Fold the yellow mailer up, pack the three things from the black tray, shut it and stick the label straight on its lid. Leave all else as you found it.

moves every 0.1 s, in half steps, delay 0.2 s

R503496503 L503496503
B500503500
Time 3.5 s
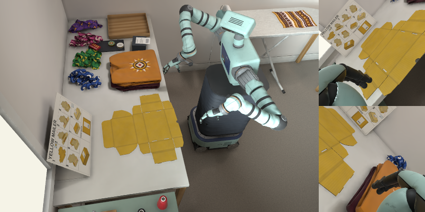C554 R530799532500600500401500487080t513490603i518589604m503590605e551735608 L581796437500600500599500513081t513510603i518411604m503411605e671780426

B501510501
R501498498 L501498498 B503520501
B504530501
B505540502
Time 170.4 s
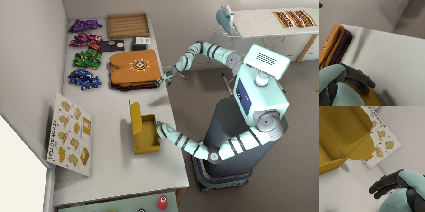C554 R515799503484599497405483473063t513501605i518577606m504578606e578779575 L508836439480598499504500400060t513497604i518425606m503424605e581794385

R500492497501528480500 L537456500500498503500
R503494497 L568430495503496500500
L583434468507486498500
L584448442512478495500
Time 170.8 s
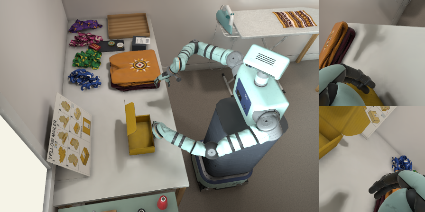C554 R514799503507600499400507504063t513501605i518577606m504578606e568772567 L507830438479598499505500400060t513497604i518425606m503424605e581792381

R501496498500500500500 L581456430516474493500
L579458423516472493500
L579460423516470493500
L581460424516470493500e586500421
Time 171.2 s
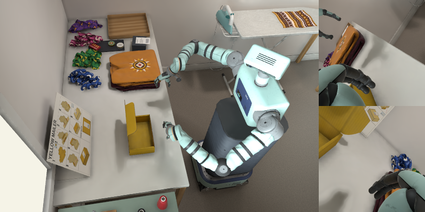C554 R515799502507600499400507504063t513501605i518577606m504578606e568772567 L525819426481598504522509403060t513497604i518425606m503424605e596795358

L581460424516472493500e592494429
L579460423515472492500e597482433
L579460423515472492500
L579464423515474492500
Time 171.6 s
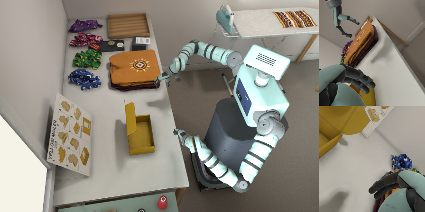C554 R515799502507600499400507504063t513501605i518577606m504578606e568772567 L540812412482598511541518410060t513497604i518425606m503424605e612795346

L579470420512480495500
L579478420508486497500e617470468
L577486419505490497500e614478484
L577492416e610484497
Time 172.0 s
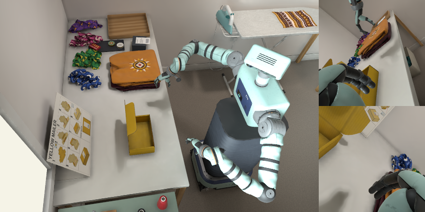C554 R515799502507600499400507504063t513501605i518577606m504578606e568772567 L559803393482597519558525423060t513497604i518425606m503424605e643786332

L577496416e604492508
L571498424e586498513
L542498454
hold
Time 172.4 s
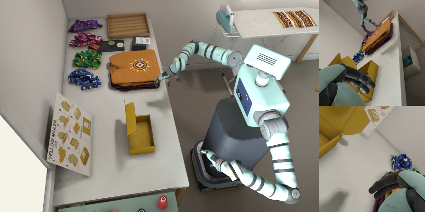C554 R515799502507600499400507504063t513501605i518577606m504578606e568772567 L576802375482596520561527426060t513497604i518425606m503424605e666785334

L501498498
hold
hold
B501496500
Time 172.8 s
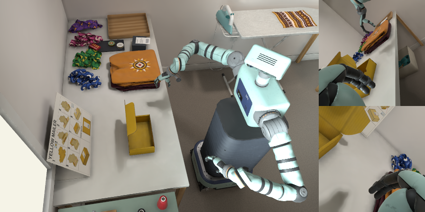C554 R515799502507600500400507504063t513501605i518577606m504578606e567772567 L579802372483597520561526425060t513497604i518425606m503424605e668785334

B503490500
B505484500
B507477500
B509471500
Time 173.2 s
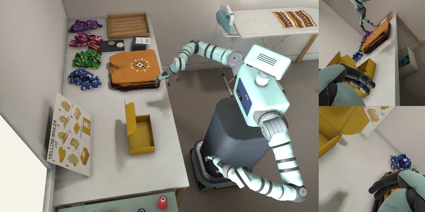C554 R514798503507600500400507504063t513501605i518577606m504578606e567772568 L579803372483596520561526425060t513497604i518425606m503424605e667785336

B511465500
B513459500
B515454500
B516450500
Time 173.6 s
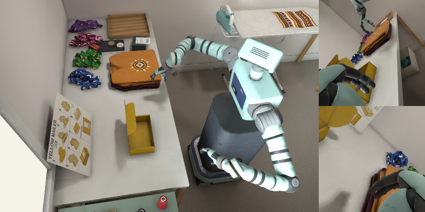C554 R508799515507600500400507504063t513501605i518577606m504578606e561772580 L572802385483597520561526425060t513497604i518425606m503424605e661785347

B517445500
B518441500
B519438500
B520436500
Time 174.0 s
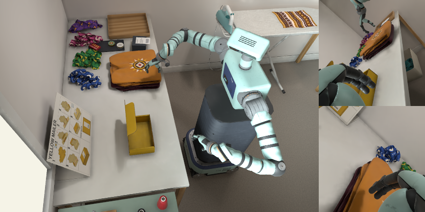C554 R496799538507600500400507504063t513501605i518577606m504578606e547772606 L560802408483597520561526425060t513497604i518425606m503424605e648785374

B521434500
L502498501 B521432500
B521431500
B521431500
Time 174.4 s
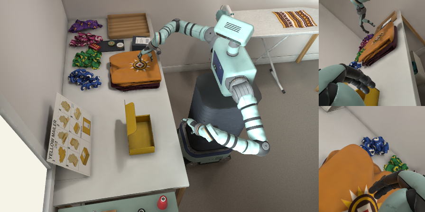C554 R484799562507600500400507504063t513501605i518577606m504578606e537772626 L549802431483597520561526425060t513497604i518425606m503424605e638785394

B521432500
B521433500
B521435499
B520438500
